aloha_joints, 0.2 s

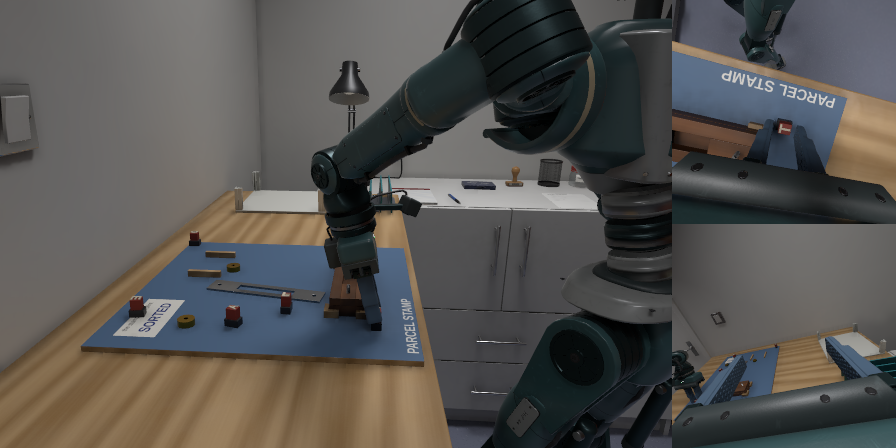R joints 26 18 -20 139 -126 63 1, 400 -2 318, 49 87 -7, 87 -49 -4, 110. L joints 74 133 -108 131 -89 70 -129, 91 452 40, -13 -20 -97, -84 54 0, 30. Torso joints 456. Base. Camera -451 830 363, 83 -48 -29, -50 -87 1
[1.297, 2.322, -1.876, 2.278, -1.551, 1.214, -2.250, 0.27, 0.450, 0.311, -0.349, 2.424, -2.203, 1.092, 0.020, 1.00, 0.456, 0.000, 0.000, 0.000]

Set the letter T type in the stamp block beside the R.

[1.318, 2.317, -1.898, 2.273, -1.567, 1.215, -2.247, 0.27, 0.447, 0.312, -0.349, 2.423, -2.203, 1.088, 0.016, 1.00, 0.456, 0.000, 0.000, 0.000]
